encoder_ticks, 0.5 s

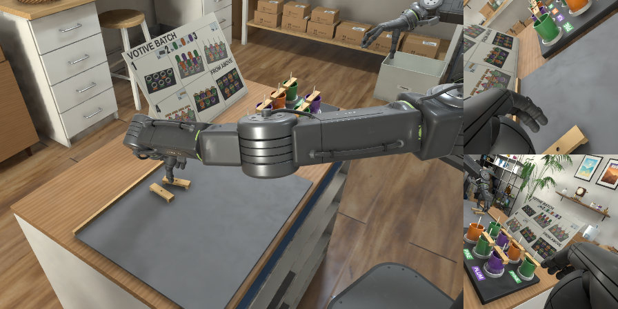R joints 82 71 -84 93 139 -52 -46, 520 -256 187, -3 44 -90, 59 73 34, 81, tips 13 -10 103, 18 89 104, 3 90 105, -11 90 102, -24 88 86. L joints 87 68 -110 54 142 -62 -85, 521 505 51, 0 1 -100, -61 79 0, 42, tips 12 -12 105, 20 -67 105, 5 -67 105, -8 -34 56, -18 -33 50. Torso joints 634. Base. Camera -129 807 662, 63 -46 -62, -59 -81 1
2982,2861,1089,3110,3624,1457,1527,81,13,-10,103,18,89,104,3,90,105,-11,90,102,-24,88,86,3039,2819,796,2658,3665,1342,1084,42,12,-12,105,20,-67,105,5,-67,105,-8,-34,56,-18,-33,50,634,0,0,2048

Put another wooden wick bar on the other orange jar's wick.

2982,2861,1089,3110,3624,1457,1527,81,13,-10,103,18,89,104,3,90,105,-11,90,102,-24,88,86,2995,2800,808,2626,3689,1353,1053,26,12,-21,105,20,-58,105,6,-57,105,-8,-34,56,-17,-33,49,634,0,0,2048
